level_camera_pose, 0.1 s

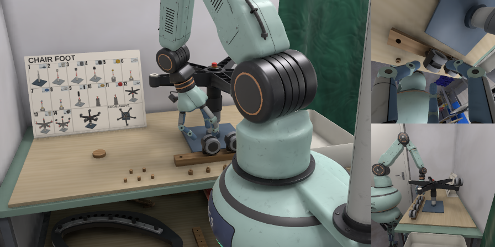R 52 460 992, 36 93 1, 91 -36 22, 60, tips 0 -38 146, 33 19 147, -33 19 147. Base. Camera 581, -1 40 92, 100 2 0
R513615498536593501591464522060t500500500i500500500m500500500 B500500500

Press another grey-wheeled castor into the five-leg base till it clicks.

R513616500535594501591465522060t500500501
